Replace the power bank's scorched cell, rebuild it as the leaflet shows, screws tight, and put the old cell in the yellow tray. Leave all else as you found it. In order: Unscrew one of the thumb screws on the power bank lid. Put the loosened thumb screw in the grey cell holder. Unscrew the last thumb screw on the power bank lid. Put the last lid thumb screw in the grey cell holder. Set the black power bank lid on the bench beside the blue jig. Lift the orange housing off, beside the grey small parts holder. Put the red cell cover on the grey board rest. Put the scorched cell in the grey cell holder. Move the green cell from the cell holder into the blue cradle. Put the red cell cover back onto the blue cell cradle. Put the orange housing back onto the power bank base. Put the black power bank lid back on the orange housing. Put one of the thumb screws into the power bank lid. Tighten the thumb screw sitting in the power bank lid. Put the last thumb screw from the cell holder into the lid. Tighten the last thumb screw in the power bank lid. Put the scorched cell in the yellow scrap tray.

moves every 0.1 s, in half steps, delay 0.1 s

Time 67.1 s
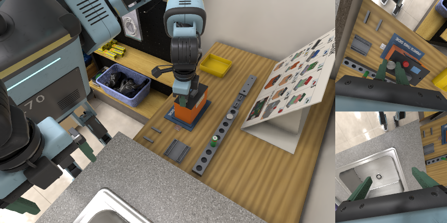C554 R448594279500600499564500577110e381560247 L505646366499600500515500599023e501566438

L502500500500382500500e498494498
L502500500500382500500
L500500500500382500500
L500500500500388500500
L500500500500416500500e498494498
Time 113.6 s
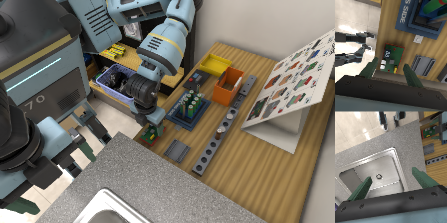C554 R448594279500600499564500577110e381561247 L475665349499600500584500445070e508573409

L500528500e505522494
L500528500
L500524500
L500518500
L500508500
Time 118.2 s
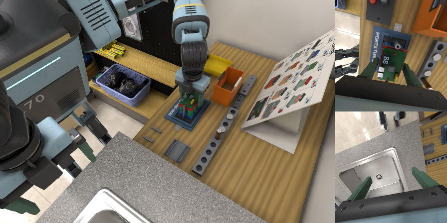C554 R448594279500600499564500577110e381560247 L512658377500600500584500445069e500580449

L500488500
L500470500
L500456500
L502456502
L513460510
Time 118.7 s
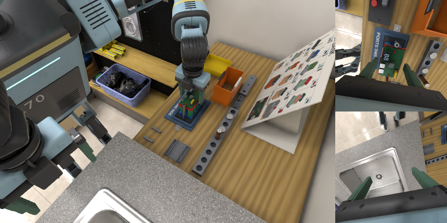C554 R448594279500600499564500577110e380560247 L512653377500600500584500445069e499578450

L534464520
L559474533500500500519e489512523
L581486545
L593498553
L595504553500500500500
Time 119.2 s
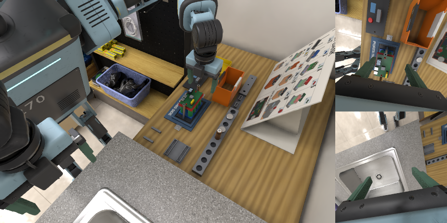C554 R448594279500600499564500577110e381561247 L524645384500600500583500445088e497579455

L591514552
L587520548500500500500
L572520540
L549518528
L528512515
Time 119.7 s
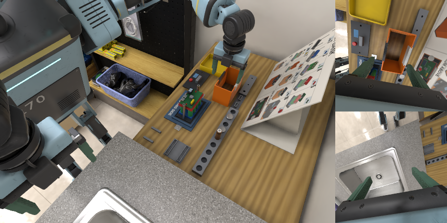C554 R448594279500600499564500577110e381561247 L549649398499600500583501445088e498580453

hold
hold
hold
L500510500
L500520500
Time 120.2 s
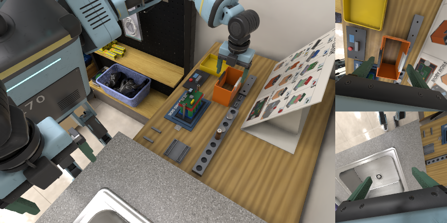C554 R448594279500600499564500577110e381561247 L551650399499600500583501445088e498580453

L502528500
L502530500
L500526500
L500516500
L500508500
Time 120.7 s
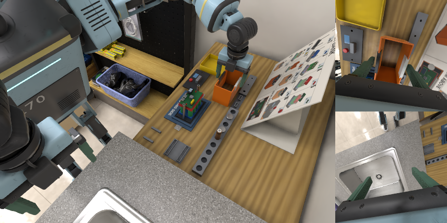C554 R448594279500600499564500577110e381561247 L551656399499600500583501445088e499582452

L500504500500500498475
L500504500
L500504500
hold
hold
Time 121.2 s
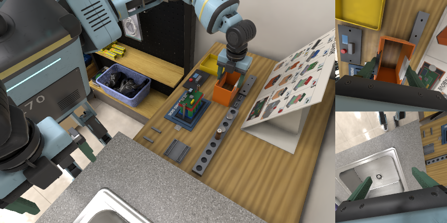C554 R448594279500600499564500577110e381561247 L551658399500600500584500445074e499582452

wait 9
L500482500
L498458500e495498509
L492432495e493492511
L483418492e491484511
L470406483e491478509
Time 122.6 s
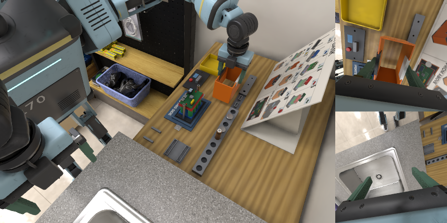C554 R448594279500600499564500577110e381560247 L550647398501600500583500445074e498580454

L455410475500500502500e491482509
L438420463
L422440457
L411464450
L405486447
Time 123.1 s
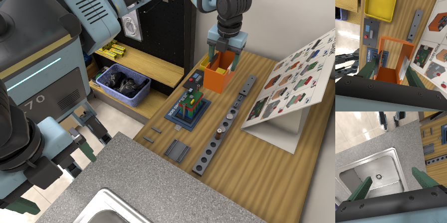C554 R448594279500600499564500577110e381560247 L537628391500600500583500445074e496576456

L409506448
L417518452
L438520465
L460518477
L481510488
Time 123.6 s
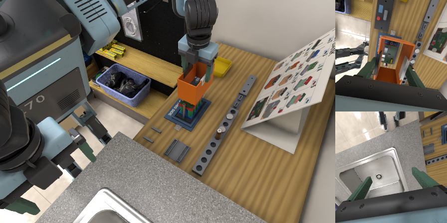C554 R448594279500600499564500577110e381560247 L514628378501600500583500445074e496572453

L494504497e502506498
Le502508498
L500500500
hold
hold
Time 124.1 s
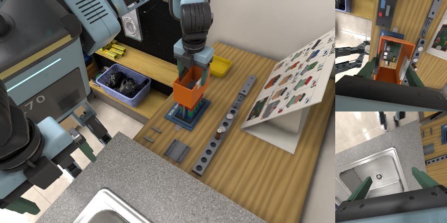C554 R448594279500600499564500577110e381561247 L512630377500600500583500445074e497573452

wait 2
L500504500500498500500
L500510500
L500528502
L500546500
L500552500
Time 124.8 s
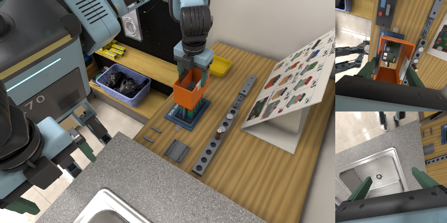C554 R448594279500600499564500577110e381561247 L512634377500600500584500446074e497574452

L500552500
L500552500
L500552500
L502542500
L502530500
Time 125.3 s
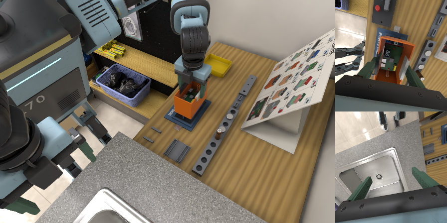C554 R448594279500600499564500577110e381561247 L512647377500600500584500446074e499577451

L500518500
L500508500
L500502500
hold
hold
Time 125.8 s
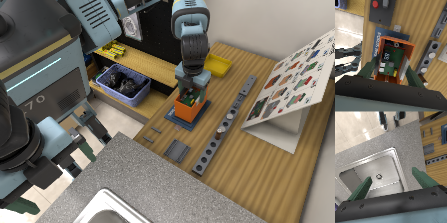C554 R448594279500600499564500577110e381561247 L512652377500600500584500446074e499578451

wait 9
L498502500
L498504500500502500500
L500504500
L502502500
L502502502
L498502502
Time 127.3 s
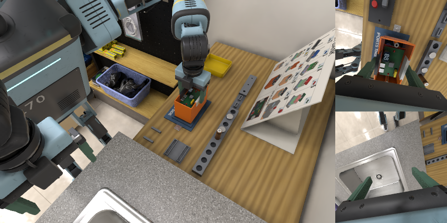C554 R448594279500600499564500577110e381561247 L512653377500600500583500445074e499578450

hold
L498502498
hold
L500500498
L502500498
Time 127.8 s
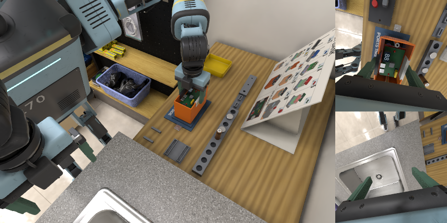C554 R448594279500600499564500577110e381561247 L512654377500600500584500445074e499578450

L502500500
L500500500
L498502500
L500502500
hold
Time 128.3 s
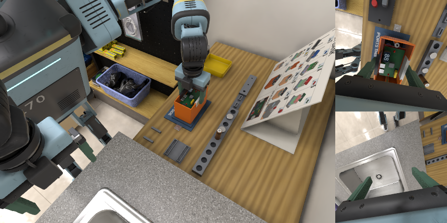C554 R448594279500600499564500577110e381561247 L512654377500600500583500445074e499578450

L500500500
L498500502
L498500500
L498500498
hold
L500500498
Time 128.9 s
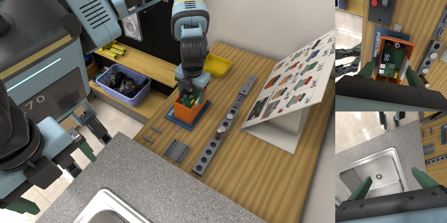C554 R448594279500600499564500577110e381561247 L512654377500600500584500445074e499578450

L500502498
L500504500
hold
hold
hold
hold
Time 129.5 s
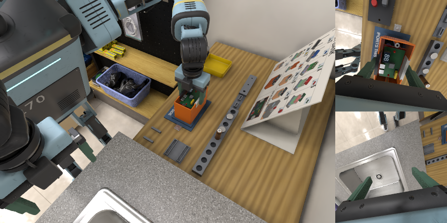C554 R448594279500600499564500577110e381561247 L512655377500600500583500445074e500578450

hold
hold
hold
hold
hold
L500500500500500500514
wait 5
L500484500
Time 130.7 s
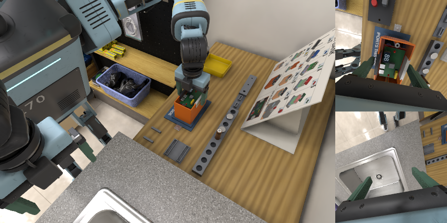C554 R448594279500600499564500577110e381561247 L512655377500600500583500445088e500578450

L500466502e495500509
L502458504
L503460512
L509462529
L515466550
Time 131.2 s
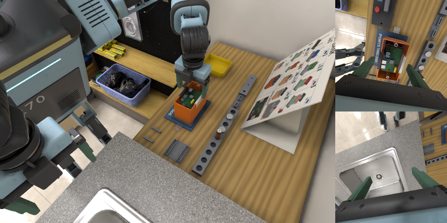C554 R448594279500600499564500577110e381561247 L512646379500600500583500445088e498578453

L518482572
L522502587500500500460
L524522591502500500460
L524538587502500500460
L523554581502500500460
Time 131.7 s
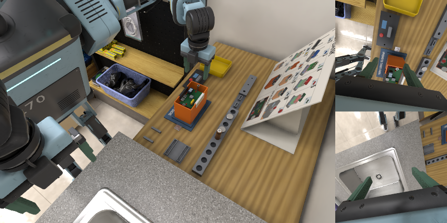C554 R448594279500600499564500577110e381561247 L519646402500600500583500445054e485593471

L520564573502500500470
L515570560e465536528
L513568546
L507554527
L505536513
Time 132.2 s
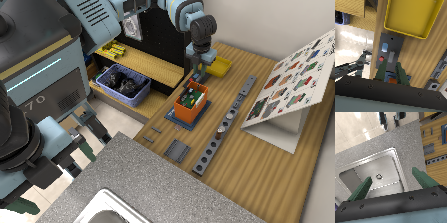C554 R448594279500600499564500577110e381561247 L523662416499600500583501445024e478602478

L501518506
hold
hold
hold
L500506496500502500500
L500512496
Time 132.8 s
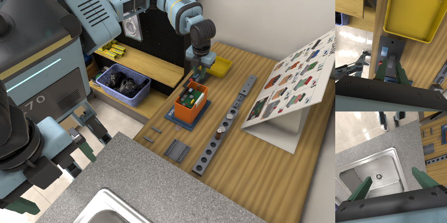C554 R448594279500600499564500577110e381561247 L523666417500600500583501445024e477603478

L500514498
L500514500
L500514500
L502512500
L500508500
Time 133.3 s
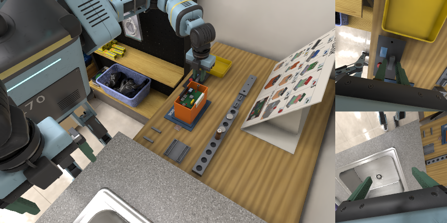C554 R448594279500600499564500577110e381561247 L523669417500600500583501444024e478602478

L500506500500500500476
L500504500
L500502500
L500502500
hold
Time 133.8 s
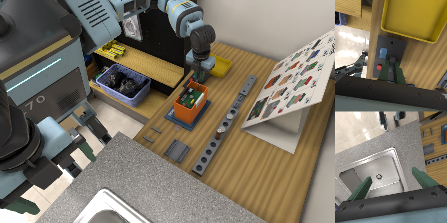C554 R448594279500600499564500577110e381561247 L523671417500600500583501444013e478602477

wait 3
L500482500
L498458500
L498436498
L499422494
L498410486
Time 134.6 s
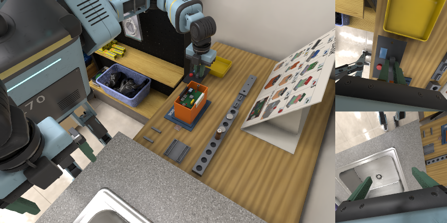C554 R448594279500600499564500577110e381561247 L523658416500600500583500444013e477603478

L495400477
L492400463
L490410449
L487432434
L484458424498500502500
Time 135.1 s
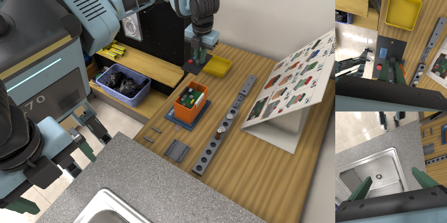C554 R448594279500600499564500577110e381561247 L521635407500600501583500444013e483596474

L480490411
L479514403498498500500e545444437
L480534405
L483544416
L489536438
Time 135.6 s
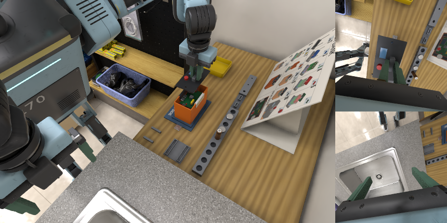C554 R448594279500600499564500577110e381561247 L516637383500600500583501445013e495580459

L492526461
L498514482
hold
L500500500
hold
L500502500
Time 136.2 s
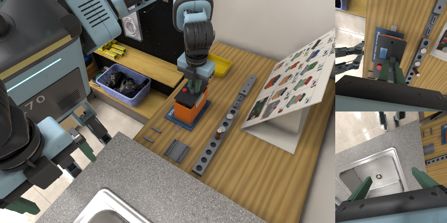C554 R448594279500600499564500577110e381561247 L514642375499600499583500445013e499576450

L500510502502500500500
L500520502
L500520502
L500516500500500498500
L500514500
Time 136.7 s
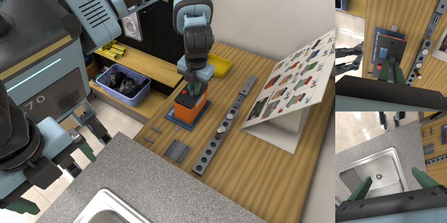C554 R448594279500600499564500577110e381561247 L514645376500600500584501445013e499576450

L500510500
hold
L500504500
hold
hold
L500504500500500500511
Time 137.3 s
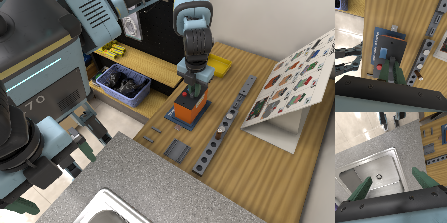C554 R448594279500600499564500577110e381561247 L514647375500600500583500445013e500577449

hold
hold
hold
L500490502
L500478500
